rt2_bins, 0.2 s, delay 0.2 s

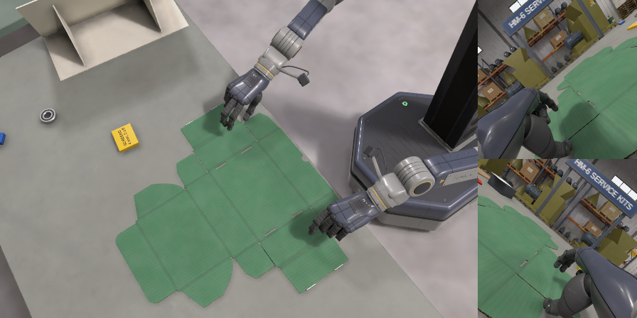R 658 -189 832, 49 7 -87, 85 15 50, 58, tips 15 13 125, 24 86 125, 6 86 125, -10 40 67, -21 39 60. L 659 183 832, 49 -8 -87, -85 15 -50, 38, tips 16 -12 124, 15 -85 126, 6 -44 74, -10 -40 66, -21 -39 59. Base. Camera 978 466 1989, -20 -42 -88, -83 56 -8

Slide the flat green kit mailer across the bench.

0 128 128 128 128 128 128 76 128 127 128 128 128 128 128 128 128 128 128 128 128 128 128 128 128 128 128 129 128 135 128 129 128 128 128 128 128 128 128 128 128 128 128 128 128 128 128 128
